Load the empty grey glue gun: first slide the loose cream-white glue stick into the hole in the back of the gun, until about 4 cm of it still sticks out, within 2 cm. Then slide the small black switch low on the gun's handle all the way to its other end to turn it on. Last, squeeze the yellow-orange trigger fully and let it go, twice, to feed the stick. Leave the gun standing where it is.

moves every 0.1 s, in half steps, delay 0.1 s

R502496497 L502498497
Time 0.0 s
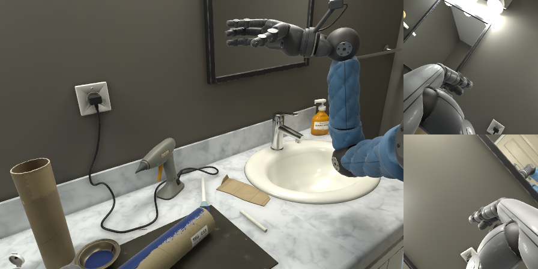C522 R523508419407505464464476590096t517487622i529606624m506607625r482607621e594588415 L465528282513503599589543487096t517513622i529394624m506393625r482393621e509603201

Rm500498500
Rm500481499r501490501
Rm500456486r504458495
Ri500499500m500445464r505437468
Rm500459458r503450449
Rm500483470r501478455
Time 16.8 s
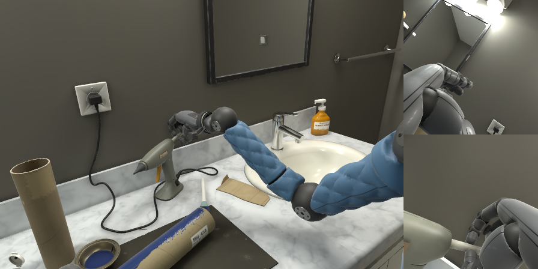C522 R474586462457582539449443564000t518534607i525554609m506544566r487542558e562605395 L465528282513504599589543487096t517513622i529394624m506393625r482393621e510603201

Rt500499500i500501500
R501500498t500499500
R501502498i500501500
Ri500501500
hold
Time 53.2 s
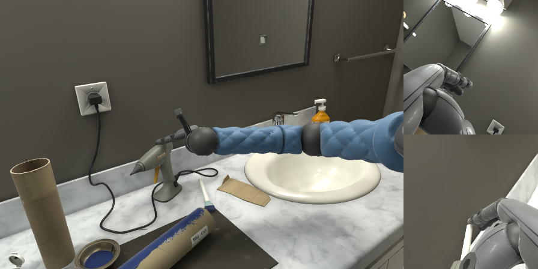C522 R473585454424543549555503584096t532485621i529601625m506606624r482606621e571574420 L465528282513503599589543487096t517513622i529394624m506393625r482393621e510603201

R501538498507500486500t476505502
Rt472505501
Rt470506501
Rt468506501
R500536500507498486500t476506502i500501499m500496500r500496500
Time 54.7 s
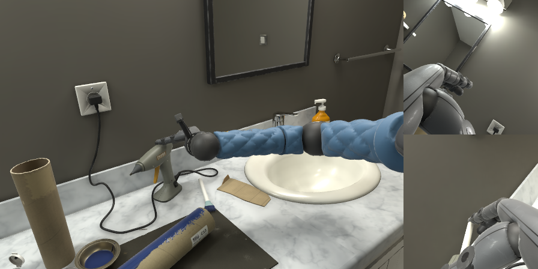C522 R472585453423542548552497585090t539492623i529603625m506596625r483596621e571574420 L465528282513503599589543487096t517513622i529394624m506393625r482393621e509603201

R495542494t480520503i499484503m500498500
R496542495506500485500t480520503i499484503
Rt480525503i498478501m500493499r500496500
R497540498t479516503i499483501m500496499r501494500
Rt478513503i499485501m500498500
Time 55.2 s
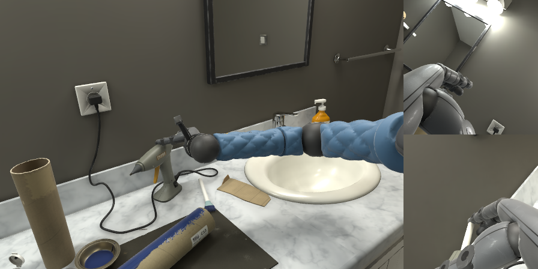C522 R472586451423541548551496586078t541501624i528600625m506590625r483595621e570575420 L465528281513503599589543487096t517513622i529394624m506393625r482393621e509603201

Rt478511502i499486501m500501500
Rt478509502i499488501m500502500
R497534501501502488500t478508502i499489502m500502500r500501500
R496522502493506493500t477504501i499492501m500504500r500503500
R496512502487510498500t477497500i500498501m500508500r499508500
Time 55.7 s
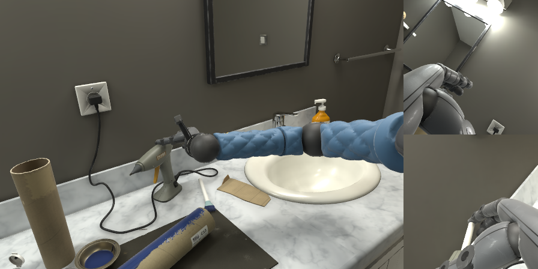C522 R472586452423542548551497586078t540499624i528599624m506589624r484590621e571575420 L465528282513503599589543487096t517513622i529394624m506393625r482393621e509603201

R498502503484510501500t479496499i500500501m500508500r499508500
R498496503483510503500t482495499i500502501m500508500r499507500
R501486503482510505500t484495499i500502500
R502476501487506505500t489496499r500502500
R503464499493504503500t491498499
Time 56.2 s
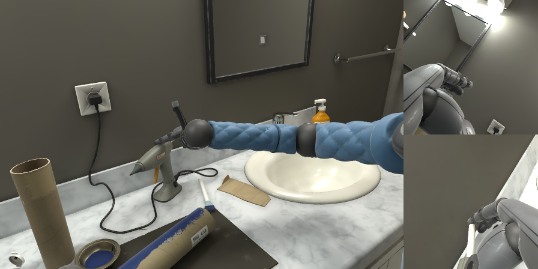C522 R471583453424545546558516580091t519492623i528600625m506600625r483600621e567575419 L464528282513504599589543487096t517513622i529394624m506393625r482393621e509603201

R509462494499502502500t498501500e495484504
R516474487t503502501
R527484482
R538486477t504501501
R538486477
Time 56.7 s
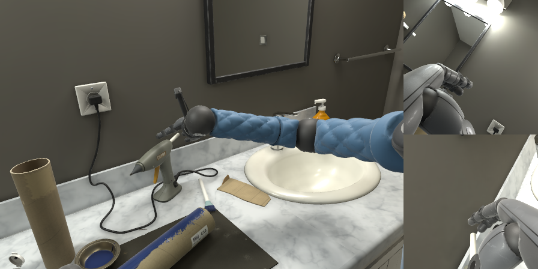C522 R474577451424546546559519579092t515492623i529601625m506601624r483601621e568572420 L465528282513504599589543487096t517513622i529394624m506393625r482393621e509603201

R531486480t501500500
R519490486
R509494494
hold
hold
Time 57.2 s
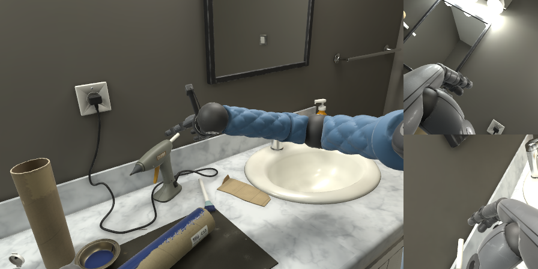C522 R480574447424546546559519579092t517493624i529601625m506601624r483601621e573570422 L465528282513504599589543487096t517513622i529394624m506393625r482393621e509603201

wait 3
Rt500499500i500502500m500501500r501493500
Rt500497499i500504499m500503500r503465494
Rt500496499i500504499m500505500r504445472
Rt500496499m500505500r503452450
hold
Rr500495478
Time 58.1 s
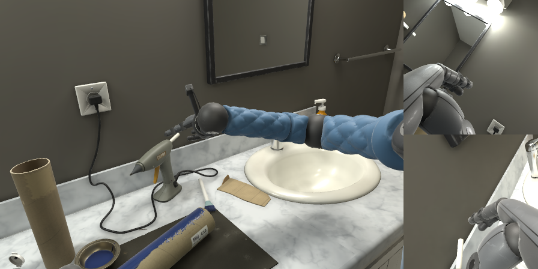C522 R480574447424546546559519579096t517489622i529605624m506606625r487545592e573570422 L465528282513504599589543487096t517513622i529394624m506393625r482393621e509603201

Rr500499493
Rr500501495
R502498497501496498500t500505502i499495501m500494500
R504500498501492496500t500511502i499489501m500489500
R507502497501486491500i499489500m500488500
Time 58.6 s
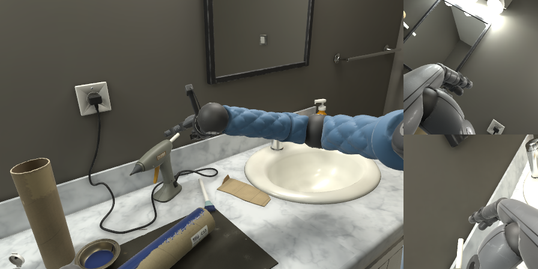C522 R480574447424546545558519579096t517488622i529604624m506605625r487540567e574570422 L465528282513504599589543487096t517513622i529394624m506393625r482393621e509603201

R509502494501478484500t500511500i499489500m500488500
R509504494501472481500t500510500i499488500m500488500
R511506495502470480500t500510500i499494500m500489500
R511506495502468480500t500505500i500495500m500495500
R511506495502468480500t500504500i500497500m500497500
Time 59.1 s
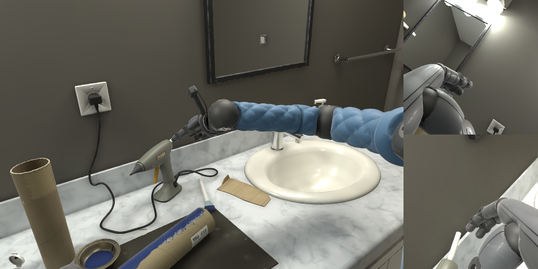C522 R482577446423557529542510590063t517506624i527585625m506586625r487541567e582564425 L465528282513503599589543487096t517513622i529394624m506393625r482393621e509603201

R510506492503468478500t500503500m500498500
R510506492502468477500t500503500
R509508494500470478500t500503500i500498500m500498500
R509506494502470480500t500501500i500499500m500499500
R509506494503468478500t500502500i500498500m500499500
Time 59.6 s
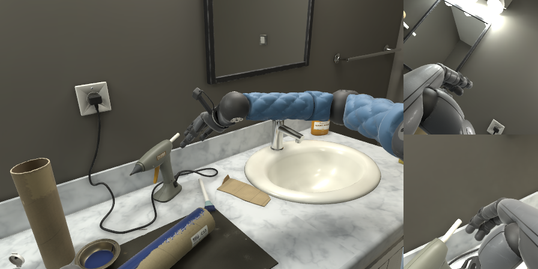C522 R484580444431572508515503599055t517511624i527582625m506582625r487541567e591555426 L465528282513504599589543487096t517513622i529394624m506393625r482393621e509603201

R509506494503468478500t500501500i500501500m500501500
R509508494502468480500i500501500
R508508491500468478500i500501500
R507508493502470480500
R506510495504468481500
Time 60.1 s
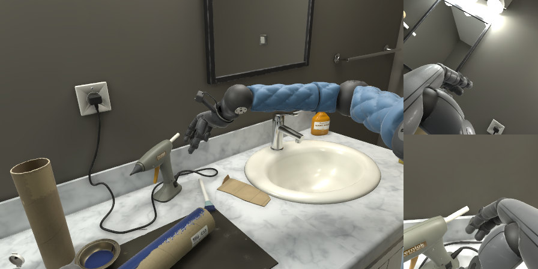C522 R487584442448585491484501599054t517512624i527582625m506582625r487541567e595550427 L465528282513504599589543487096t517513622i529394624m506393625r482393621e509603201

R505516496503466485500
R503526499506466492500t500499500
R503536507507466500500
R500542510508464506500
R499546512509464508500
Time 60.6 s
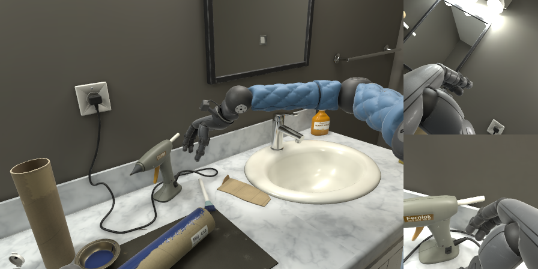C522 R488591442462590481454500589054t517512624i527582625m506582625r487541567e597548427 L465528282513504599589543487096t517513622i529394624m506393625r482393621e509603201

R498548510509464508500
R498546510507464507500
R498542510507466507500
R499534509507472507500
R501524506505480506500
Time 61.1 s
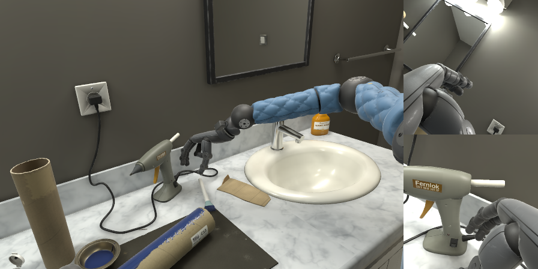C522 R487604445463589474427490568054t517511624i527582625m506582625r487541567e598549426 L465528282513504599589543487096t517513622i529394624m506393625r482393621e509603201

R502512501503488502500
R501502498
hold
hold
hold
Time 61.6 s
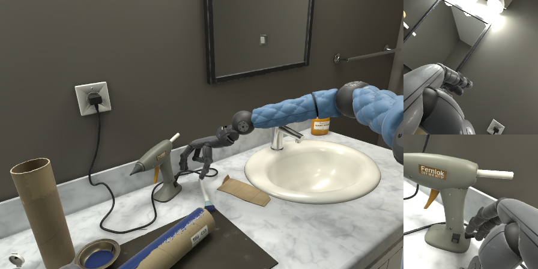C522 R487608446464589473421486560054t517511624i527582625m506582625r487541567e597551426 L465528282513504599589543487096t517513622i529394624m506393625r482393621e509603201

R491498503505500503500
R477502508508498506500
R464504517513496509500
R456508518516496511500
R456514511515496510500e460544494
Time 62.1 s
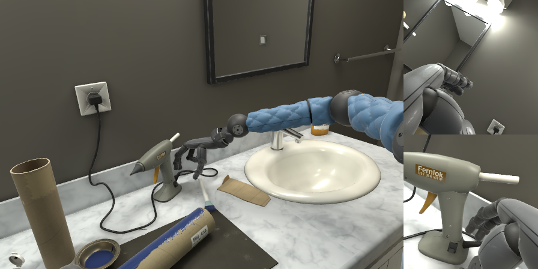C522 R480610450460589478421478557054t517511624i527582625m506582625r487541567e593556426 L465528282513504599589543487096t517513622i529394624m506393625r482393621e509603201

R462518503510496507500
R471520492505498506500
R480526484
R486524485
R488520489
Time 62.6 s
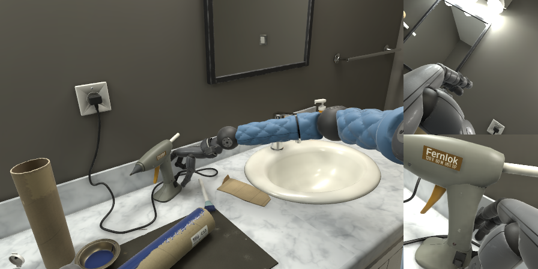C522 R471616449456588483421471553054t517511624i527582625m506582625r487541567e586566425 L465528282513504599589543487096t517513622i529394624m506393625r482393621e509603201

R493512493
R497506493
R499502494
hold
hold
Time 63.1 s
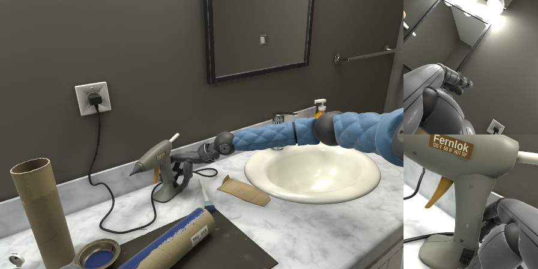C522 R469619448455588483421470553054t517511624i527582625m506582625r487541567e583569424 L465528282513504599589543487096t517513622i529394624m506393625r482393621e509603201

Rr500499500
hold
hold
Ri500499500m500499500
Rt500505500i500495500m500495500
hold
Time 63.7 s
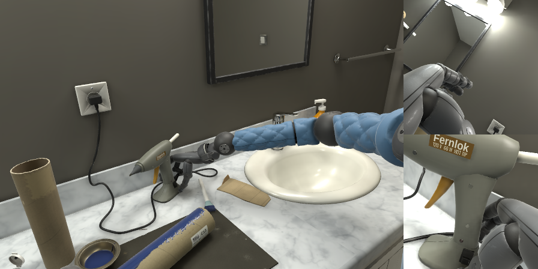C522 R469619448456588483421470553054t517511624i527582625m506582625r487540566e583569424 L465528282513504599589543487096t517513622i529394624m506393625r482393621e509603201

Ri500495500m500495500
Rt500504500i500501500m500495500
Rt500504500m500495500
Rt499500500m500499500
Rt500510498i499493499m500495498r500501499
Rt501520496i499488499m500490497r500500497
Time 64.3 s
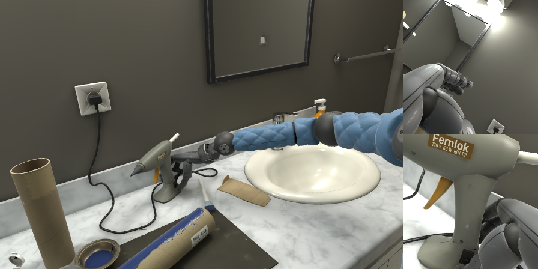C522 R469619448455588483421470553044t517517624i526579625m506576625r487540566e583569424 L465528282513503599589543487096t517513622i529394624m506393625r482393621e509603201

Rt502521495i499488498m500489497
Rt502520496m500489497r500500497
Rt502523495i499489498m500487497r500500497
Rt502524494m500486496r500500497
R503500499497502493500t502525494i499488498r500500497
R503498499494502488500m500486496r500500497
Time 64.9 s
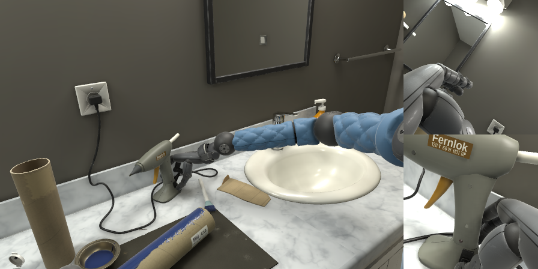C522 R469619448455588483421470553038t517520623i526574624m506574624r487540561e583569424 L465528282513504599589543487096t517513622i529394624m506393625r482393621e509603201

R503496499491500484500t502527493i499488498m500485496r500501498
R503496499490500483500
R502498497492500487500
Rt503524493r500501498
hold
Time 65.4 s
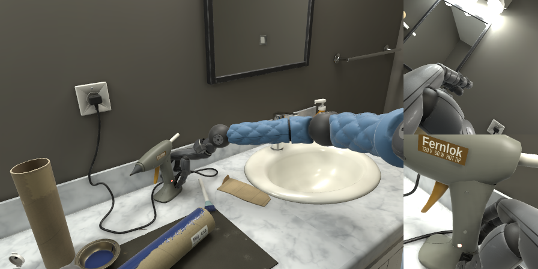C522 R469618448466591477418483555034t516522623i526572624m506574624r487541558e579569423 L465528282513504599589543487096t517513622i529394624m506393625r482393621e509603201

hold
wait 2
Rt502517496i499492498m500490497r500501500
Rt501505499i500498499m500497499r500501500
Rt500499500i500501500m500501500r500499500
Rt500499500i500502500m500502500r500499500
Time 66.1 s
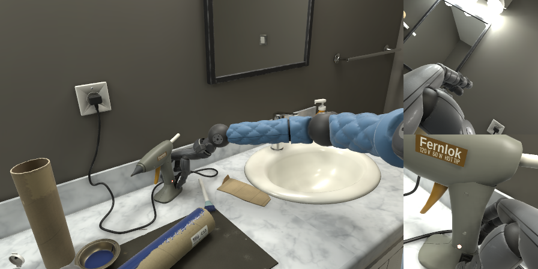C522 R469619448466591477418484555036t516520623i526572624m506574624r486543556e579569423 L465528282513504599589543487096t517513622i529394624m506393625r482393621e509603201

Rt500499500i500502500m500502500
Rt500498500i500503500m500502500
Rt500493500i501506500m500506500r500500502
Rt501490500i501508500m500509500r500499505
Rt501494500i500505500m500506500r500498506
Rm500501500r500499506
